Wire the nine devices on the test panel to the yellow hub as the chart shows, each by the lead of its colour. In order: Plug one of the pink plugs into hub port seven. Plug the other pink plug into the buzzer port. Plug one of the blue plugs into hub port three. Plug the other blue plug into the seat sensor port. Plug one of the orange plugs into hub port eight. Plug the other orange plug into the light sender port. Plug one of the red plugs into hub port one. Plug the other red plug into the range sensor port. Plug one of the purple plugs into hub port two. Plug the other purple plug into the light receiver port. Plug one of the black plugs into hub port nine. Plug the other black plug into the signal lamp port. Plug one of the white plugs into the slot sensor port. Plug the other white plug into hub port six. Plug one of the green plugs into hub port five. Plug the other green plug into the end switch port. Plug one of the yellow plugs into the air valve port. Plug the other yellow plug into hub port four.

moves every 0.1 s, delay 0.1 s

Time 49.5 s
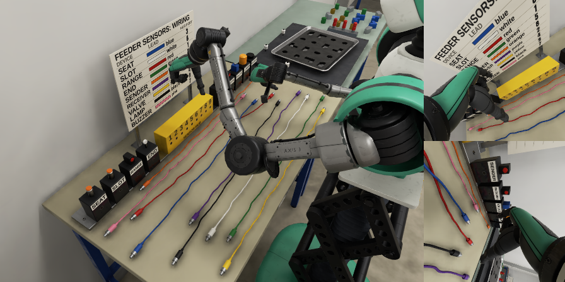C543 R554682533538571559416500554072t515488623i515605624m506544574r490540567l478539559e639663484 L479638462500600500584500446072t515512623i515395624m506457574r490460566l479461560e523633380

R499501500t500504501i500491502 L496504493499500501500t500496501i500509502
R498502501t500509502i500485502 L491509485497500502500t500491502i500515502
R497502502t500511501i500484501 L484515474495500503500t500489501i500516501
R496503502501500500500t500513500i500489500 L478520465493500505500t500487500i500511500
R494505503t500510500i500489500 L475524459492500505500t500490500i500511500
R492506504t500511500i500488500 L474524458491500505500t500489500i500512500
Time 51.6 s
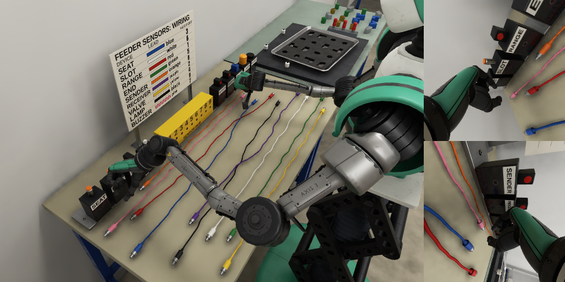C543 R538698543538570560416500554008t515530624i516562624m506543573r490540566l479539559e623659485 L432682384469580450584499446013t515473624i515434625m506456574r490460566l479461560e527637336

R496504503 L488539480492500506500
R497503503 L495535491494500504500
R497502502 L499526498496500503500
R499501501 L501513502
R500500500
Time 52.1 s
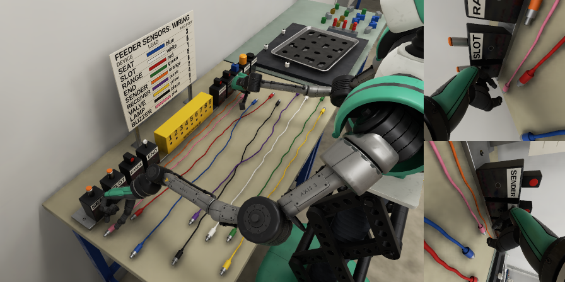C543 R536700545538570560416500554013t515527625i515567625m506543574r490540566l478539559e621658485 L426698374463571440585499447013t515473625i515434626m506456575r490460566l479461560e528641339

hold
L500500500
hold
hold
hold
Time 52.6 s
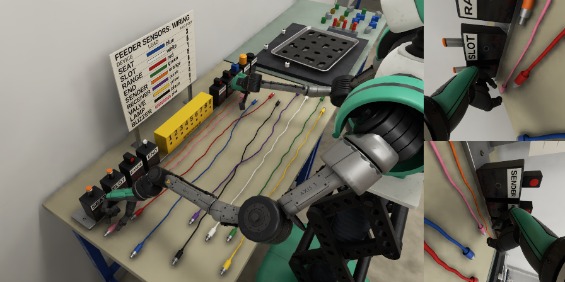C543 R536700545538570560416500554013t515527625i515567625m506543574r490540566l478539559e620658485 L426700374462571440585500447013t515473625i515434626m506456575r490460566l479461560e529642340

hold
R497505498t500501500i499498500 L498501503500501500500t500499500i500501500
R493511497500499500500 L496504506500502500500
R494514498t500501500i500499500 L497508505
R498513500 L499511502
R500510500 L500510500
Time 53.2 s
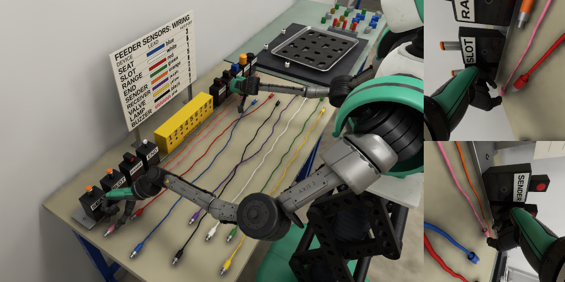C543 R534704544538570560415500553011t515528625i515565625m506543574r490540566l478539559e618658484 L425701376461571441584500445012t515472625i515435626m506456575r490460566l479461560e528642342

R500508500 L500508500
R500506500 L501506500
R500505500 L500504500
hold
L500501500
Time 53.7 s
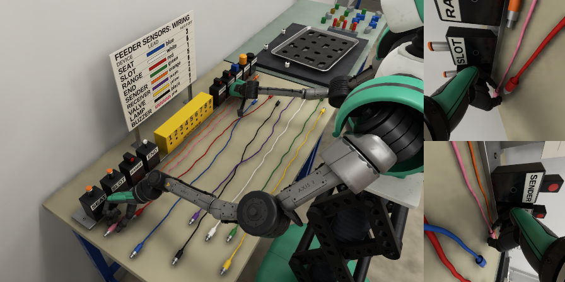C543 R534708544537570560415500553011t514528625i515565625m506543574r490540566l478539559e618658483 L425705376461571441584500445011t515472625i515435626m506456575r490460566l479461560e528643345

hold
Rt501506500i500496500 Lt500494500i500506500
hold
R501501500t502506500i501495500 L500500500t501494500i501507500
R501499500t502506500i501494500 L500498500t500495500i501508500
R501496500t501506500i501494500 L500495499t500499499i500504499
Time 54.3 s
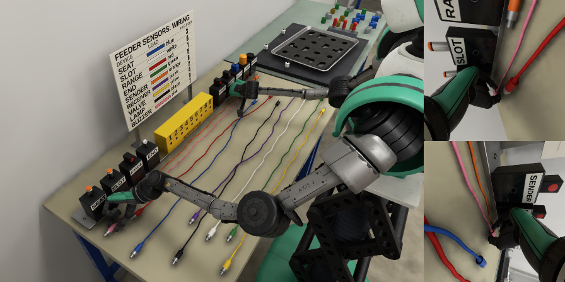C543 R534708544537570560415500553005t514534625i515563626m506543574r490540566l478539559e618658483 L425705376461571441584500445004t515467625i515439626m506456575r490460566l479461560e528643345

R501491500t501502499i500498499 L500490499t501492497i502509496m500500499r500500499l500500499
R500486500t501507497i501492497m500500499r500500499 L500486500t501488495i502511495m500500497r500500497l500500497
R500482500t501511496i502488496m500500497r500500497l501500497 L500482500t501489497i501508497
R500482500t500509497i501491497 L500482500m500500497r500500497l501500497e496492491
R501484500m500500497r500500497 L500484500t501491498m500500497r500500497l501499498
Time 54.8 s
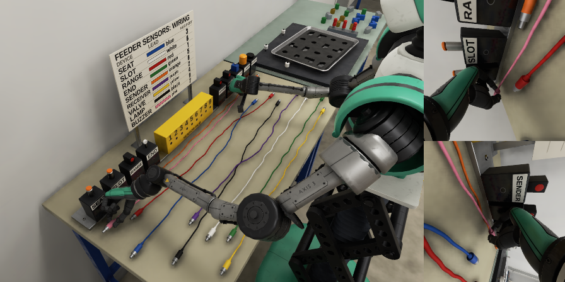C543 R534701544537571560415500553002t515535624i516560625m506544572r490540564l479539558e619658484 L425699376461571441584500445002t515466624i516441625m506456572r490460563l479461557e528642342

R501490500m500500497r500500497l501500498 L500490500m500500497l501499498
Ri501492498m500500497r500500497l500500498 Lm500500497r500500497l500500498
R500499500
Rm500500497r500500497l500500498 Lm500500497r500499497l500500498
L500499500
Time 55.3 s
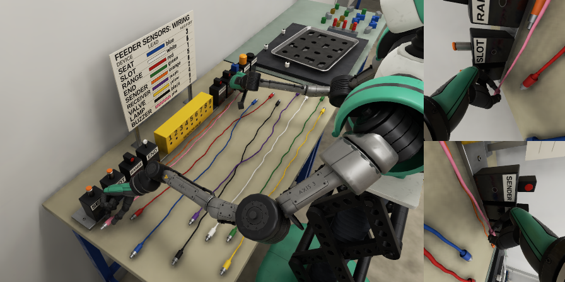C543 R534698544537570560415500553002t515535624i515560626m506544569r491540561l479539555e619658484 L425696376461571441584500445003t515466624i516441625m506456568r490460559l479460554e527640340

Rm500500497r500501497l500501498 Lm500500497l500499498
Lm500500497r499499499
Rm500500497l500501499 L500499500
Rm500501498r499501499l500501499
Lm500499499r500499499l500499499
hold
Rm500500499r500502499l500501499
R500498500 L500498499500501500500
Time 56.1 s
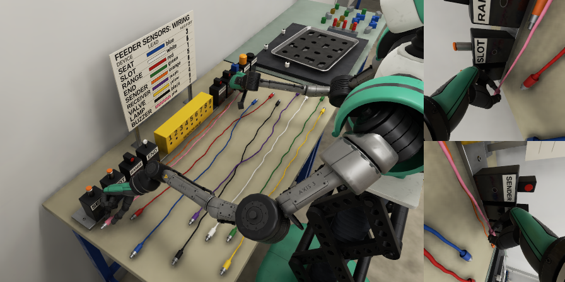C543 R534698544537570560415500553002t514535624i515560626m506545564r490542557l478541551e619658484 L425695376461571441584500445003t515466624i516441625m507455563r490458556l478458551e527640340

R502493499500497499500 L502491498500503500500
R504487498500494498500 L506482497499507500500
R509481498501491496500 L515477505499512500500
R512477500501487495500 L525477517499516500500t501489497i502510497
R515482506501484494500t501509497i502491497 L531484531498517499500t501487496i502512496
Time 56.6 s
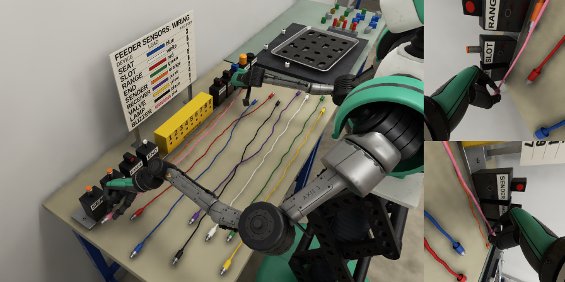C543 R536692543534568565410503544002t514535624i515560626m507545563r490543556l478542551e623659486 L428688377454570446576499435003t515466624i516441625m507455563r490458556l478458551e528637332

R516491512501484494500t501511497i502489496 L534493541498516499500t501485495i502514495
R515497515501484494500t501513496i502487495 L535498547498516499500t501484494i502516494
R514498516501484494500t501511497i501489497 L535499547499516499500t501486495i502514495
R515498516501483494500t501510497i501492497e528487521 L535499546499516499500t502484494i503516494
R516498516501483494500 L535499546499516500500t502486495i503514495r500499499
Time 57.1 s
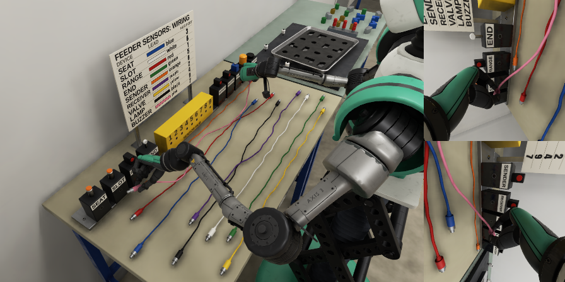C543 R543688550520564574402513516002t514535624i516560625m507545563r490543556l478542551e637657494 L446685400440569459553496416002t515465624i516441626m507455563r490458556l478458551e530637328

R516498516501484494500t502511496i502489496 L535498546499516500500t501492498i501509498
R516498517501484494500t502513496i502487496 L534498546498516499500
R515498517501484494500t502511497i502489497 L534498546498516499500e496504514
R515499517501483494500t501509497i501491497 L534498546499516500500
R516499517500483494500t501508498i501492498 L534498545499516500500
